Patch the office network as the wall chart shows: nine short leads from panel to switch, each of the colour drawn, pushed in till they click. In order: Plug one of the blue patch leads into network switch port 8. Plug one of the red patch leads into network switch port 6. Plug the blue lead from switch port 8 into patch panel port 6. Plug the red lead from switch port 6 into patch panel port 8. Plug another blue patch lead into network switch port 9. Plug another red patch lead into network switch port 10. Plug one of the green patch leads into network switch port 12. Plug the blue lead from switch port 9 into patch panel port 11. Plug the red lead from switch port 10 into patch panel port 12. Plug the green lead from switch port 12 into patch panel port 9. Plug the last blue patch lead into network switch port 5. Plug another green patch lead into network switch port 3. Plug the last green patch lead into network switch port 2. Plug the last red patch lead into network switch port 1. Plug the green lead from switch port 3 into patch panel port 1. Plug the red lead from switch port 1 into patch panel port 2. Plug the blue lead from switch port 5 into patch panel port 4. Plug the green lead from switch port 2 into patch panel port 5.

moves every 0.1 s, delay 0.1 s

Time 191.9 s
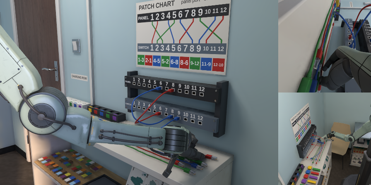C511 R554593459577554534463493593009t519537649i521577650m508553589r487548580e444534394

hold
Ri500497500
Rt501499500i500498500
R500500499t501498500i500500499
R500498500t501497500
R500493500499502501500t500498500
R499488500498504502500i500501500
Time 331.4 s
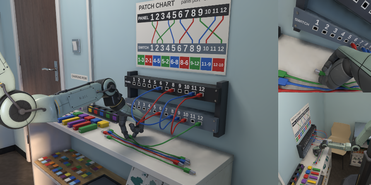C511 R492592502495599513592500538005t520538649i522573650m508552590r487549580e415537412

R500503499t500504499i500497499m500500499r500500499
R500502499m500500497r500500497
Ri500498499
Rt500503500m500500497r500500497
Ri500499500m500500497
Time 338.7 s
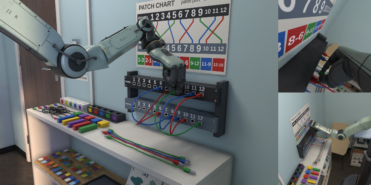C511 R535538480508600503570497429001t520542649i522571650m508554578r486551570e448507439

R503500502
R503500503
R502500503
R502500502
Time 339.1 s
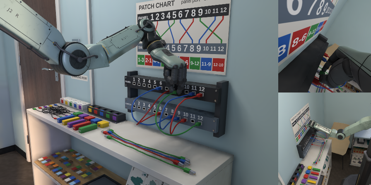C511 R536537481508600503570497429001t519542648i522572650m508554578r486551570e448505440

Rt502505499i501493498
Rt502507498i501491497m500500499r500501499
R500500501t502508498i501490497m500500498
Rt502511497i501488496
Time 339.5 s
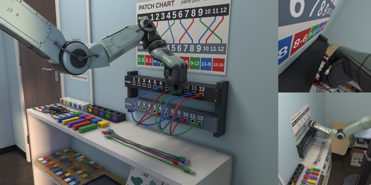C511 R536537481508600503570497429001t519542648i521571650m508554578r486551569e448505440

R501500502t503515495i503485494r500500499
R502500503i503484494
R503500503t503515495i503483494
R503500504r500500499
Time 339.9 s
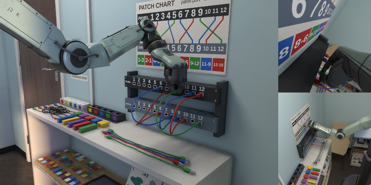C511 R536537481508600503570497429000t519544648i522571650m508554577r486551568e449504440

R503500504
R503500503
hold
hold
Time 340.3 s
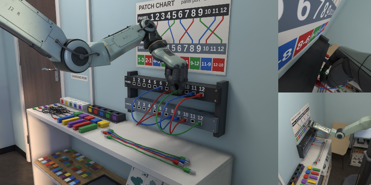C511 R537537482508600503570496429000t518544648i521571650m508554576r486551567e449503441

hold
R501500501t502507498i501491497
R500501500501500499500t501500500i500499500
R497502497507503492500t500499500i500501500
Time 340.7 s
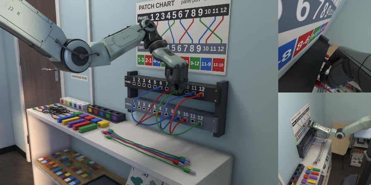C511 R537537482508600503570497428001t518543648i521572650m508554576r486551567e449504440

R494503495513507485500
R491504492517510480500t500499500i500501500
R489506491520511477500t500498500
R488507492520511476500t499495500i499504500
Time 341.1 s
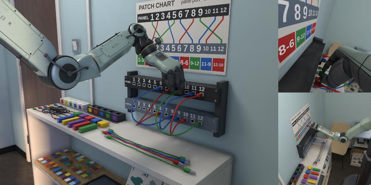C511 R536538480532592521561496421002t519542648i521574650m508554576r486551567e441515434

R489507493519511476500t499494500i499505499
R493505495514508483500i499503499
R496503498506503493500t500497500m500500502r500499502
Rt500496500i500499500
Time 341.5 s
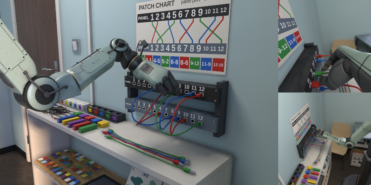C511 R533539478560572534549501413008t519538648i521577650m508554577r486551568e427529423

R500501500500500500500r500499502
Rt501495501i500502500m500499505r500499504
Rt501500501i500499500m499499512r501498511
R500500501i500497500
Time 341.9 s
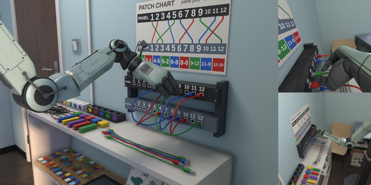C511 R533539478560572535549501413009t519538648i521578650m508552583r486549573e427529423

Rt500502501i500497500
Rt500502501i500497501
Rt500503501i500497501
Rt500504500i501495500
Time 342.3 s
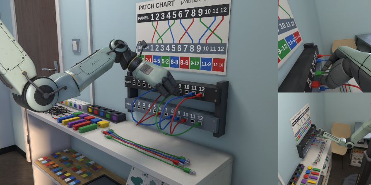C511 R533540479560572535549501413004t520540649i521575651m508552590r487548580e427529423

Rt500505500i501493500
Rt500505500i501493500
Rt499500500i500496500
Rt502517494i503482493m500500498r500500498
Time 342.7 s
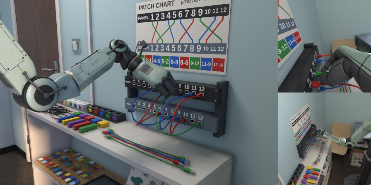C511 R533539478560572534549501413000t519543650i521570651m507552590r487548580e427529423

Rt504533486i506468485m501499496r500500496
Rt505542480i508460479
Ri508463480m500500496r500500496
Rm500500496r500500497
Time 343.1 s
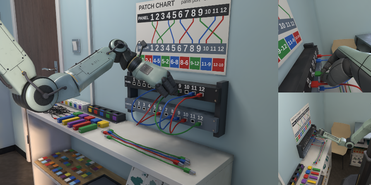C511 R533540478560572534549501413000t516548648i522564650m508552586r487548576e427529423

R502500502m500500496r500500497
R503500503m500500496r500500497
R505499506m500500496r500501497
R507499509
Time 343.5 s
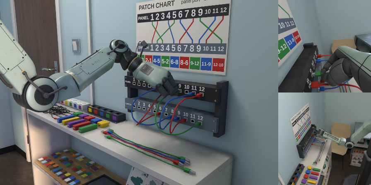C511 R534540478560573534549501413000t514550647i522564650m508552581r487549572e428528423

R508500511m500500496r500501497
R509500513
R511499516
R512500518m500502499r499501498
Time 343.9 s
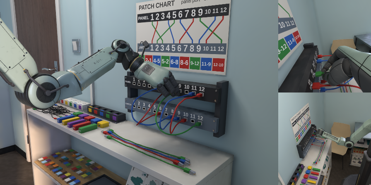C511 R535540479560573533547500412000t512553646i522564650m508552577r487550569e429527425

R513500519
Rm500502499r500502499
hold
Rr500501500
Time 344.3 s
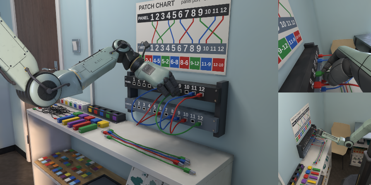C511 R535540479560573532547500412000t511553646i522564650m508555576r487552568e430526426

R512499515
R509499511501498499500t512527487i507469483m500499501r500499501
R503500503501499500500t510509496i503486493m500500502r500498505
R500499501t508490502i499505500m500496509r500497509
R498498500t508484503i499511501m500499507r500500508
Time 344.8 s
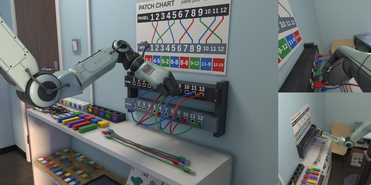C511 R535540479560573533547501412000t512552645i523564649m508554577r486550570e429527425

R494492500500498499500t508483503i498513501r500499507
R492485497500498499500t507485503m500500503r500499504
R486482498499496500500i499503500m500500503
R479480502498493501500t501495501
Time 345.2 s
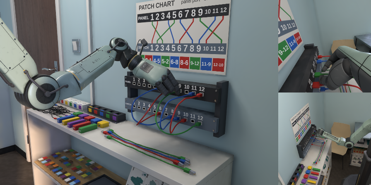C511 R532536478560573534549500413010t521535649i521577650m508552585r486548579e427529423

R471483510495488502500t499502500m500500503
R464489519492482503500t498504499i500499500m500500503
R460498525489476504500
R458507530487472505500
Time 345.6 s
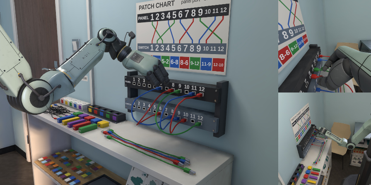C511 R518530485549578539567495426010t520535649i521576650m508552589r486548579e421532422

R458516530487471505500
R461522528487471504500
R463529525487471504500
R466535522487471504500
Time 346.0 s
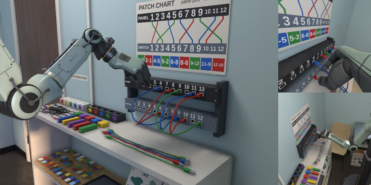C511 R499538497527589538592488463009t520536648i521576650m508552589r486548579e414535419

R469542519488470504500
R471548517489470503500
R473551515489470503500
R474554513490471503500
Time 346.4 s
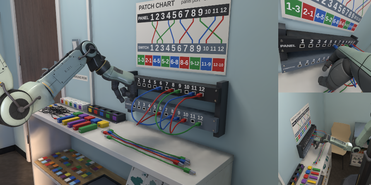C511 R485558505507596527599490509009t520536648i521576650m508552589r486548579e410538413

R476552511492473503500
R478548510493475503500
R483536508495480503500
R489524505497487502500
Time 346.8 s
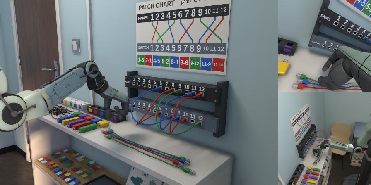C511 R474579510495599514588498548009t520536648i521576650m508552589r486548579e409539410

R494513502499493502500
R498505500
hold
hold
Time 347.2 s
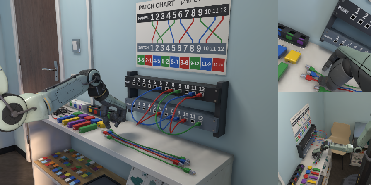C511 R472584510492599512583500556009t520536648i521576650m508552589r486548579e409539410

R499501501t500498500i500502500
R493503507497499504500t499495500i499505500
R486504513493498508500
R481505518491498512500
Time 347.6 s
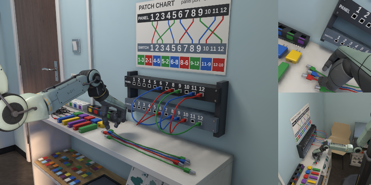C511 R469585512488599509582505556013t519533648i520579650m508552589r486548579e411537415

R478507520490497514500
R480506518491497513500
R484505514493498510500
R491507507496499506500
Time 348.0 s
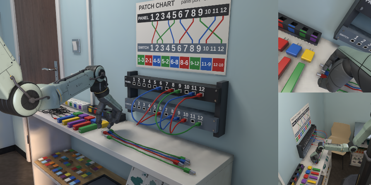C511 R461587519471596496578526557016t519531648i520581650m508552589r486548579e415532425

R497510502
R500508500500500500500
R501503501
R504501502
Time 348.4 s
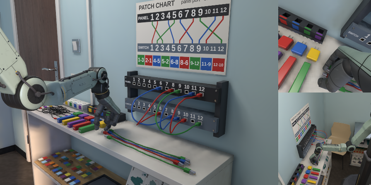C511 R458590521466594492576532557015t519531648i520580650m508552589r486548579e417530429

R507501503i499502500
R509501503i499503501
R510500502i499504501
R512500501i499505501
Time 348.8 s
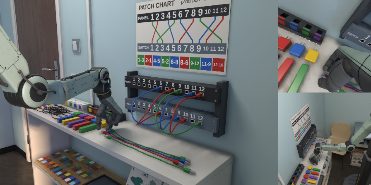C511 R461591522466594492576532557015t519531648i520579650m508552589r486548579e419528431

R512501500
R510501499i499505501
R507500499
R504495500i499505501
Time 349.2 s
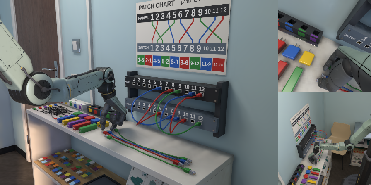C511 R466590522466594492576532557016t519531648i520580650m508552589r486548579e421527432

R501490499500500499500
R502490494503500496500i500501500
R504493488506500493500i500498499
R507493480509500488500i500497499
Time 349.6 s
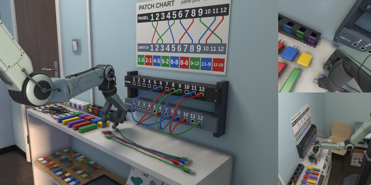C511 R467587520470595495577527558018t519531648i520584651m508552589r486548579e419530427

R509492475511500485500
R508494477510500487500i500499500
R506495484508500490500
R504498492
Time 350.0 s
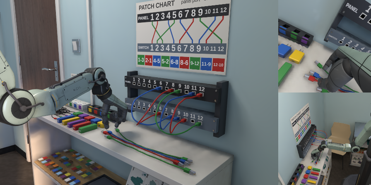C511 R471584512489599509580504560017t519531648i520581650m508552589r486548579e410538411

R501500497501500498500
hold
hold
R497502507t500502500i500497500
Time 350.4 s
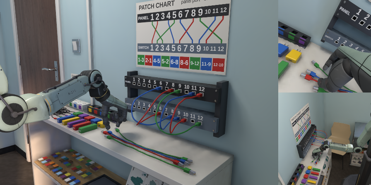C511 R472584511492599512580499560017t519531648i520581650m508552589r486548579e409539410

R494504515
R492505522t501506499i501494499m500500497r500501497
R490506526t500501500i500499500m500500501r500500501
R489507526t500501500i500498500m500500501r500500501
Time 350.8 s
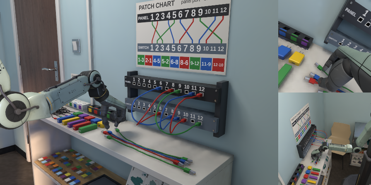C511 R469586518492599511580500560011t520535648i521577650m508552588r486549578e410537416

R489507524t500503499i500495499m500500498r500500498
R492509517500500500500t500499500i499500500m499500501r500500501
R495511509t500499501i500502501r500500501
R498509504
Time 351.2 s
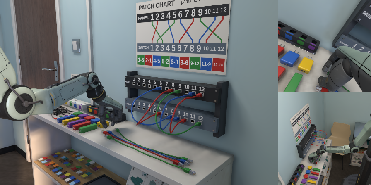C511 R465590527492599511580500560009t520536648i521575650m508552588r486548579e411534422

R499506500i500502500
R496503497
R493501495
R492500493
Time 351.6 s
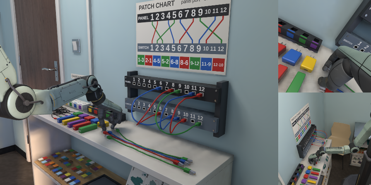C511 R465592527492599511580500560012t519534649i521578650m507552590r486548580e410535421

R494500492
R499500491
R505500490
R508500490
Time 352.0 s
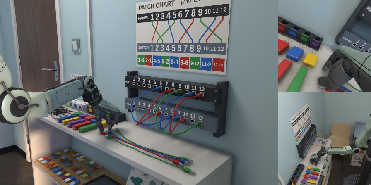C511 R463592523492599511580500560012t519534649i521578650m507552590r486548580e408537417

R507500490
R507500490
R508500490
R508500491
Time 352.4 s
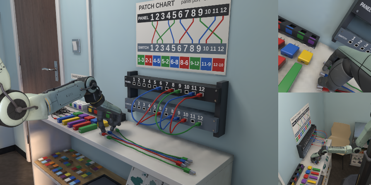C511 R466592519492599511580500560012t520534649i521578650m507552590r486548580e409538414

R507500492
R504501495
R501502498
hold
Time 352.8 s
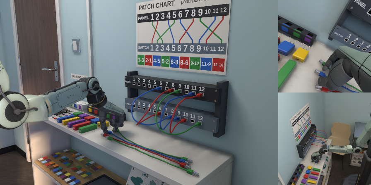C511 R468592516492599511580500560012t520534649i521578650m507552590r486548580e409538413

hold
Rt499504500i500497500
Rt499506500i500496500
Ri500496500
Rt499506499i500495500
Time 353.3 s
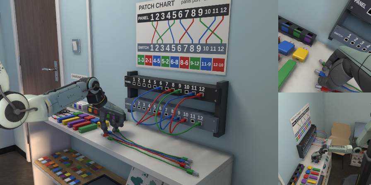C511 R468592516492599511580500560007t520537649i521575650m507552590r486548580e409538413

Rt500506499i500496500
Ri500495500
Rt500499500i500499500
Rt501504499i501495499m500500499r500500499
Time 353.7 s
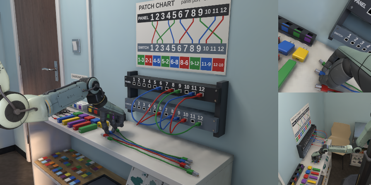C511 R468592516492599511580500560002t519541649i521572651m507552590r486548580e409538413

Rt501509497i502491497m501500496r500500496
Rt501513496i502488496
Rm500500496r500500496
Rt501513496i501489496m500500496r500500497
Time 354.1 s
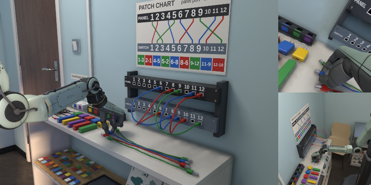C511 R468592516492599511580500560000t519542648i522570650m508552586r486549576e409538413

Rm500500496r500500497
Rm500500496r500501497
Rm500500496r500501497
R500500500
